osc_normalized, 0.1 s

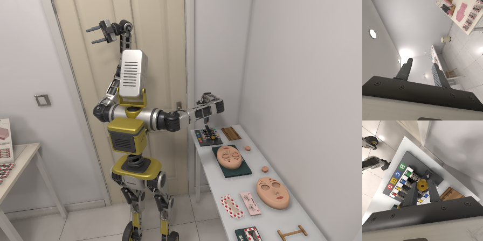R 525 -329 105, 0 0 -100, 97 -26 0, 26. L 129 241 785, -81 57 -15, -6 -33 -94, 50. Base. Camera -905 -565 960, 82 26 -51, 28 -96 -3

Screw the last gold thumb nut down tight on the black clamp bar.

[0.020, -0.001, -0.022, -0.010, 0.009, 0.027, 0.67, 0.000, 0.000, 0.000, 0.000, 0.000, 0.000, 0.09, 0.000, 0.000, 0.000]
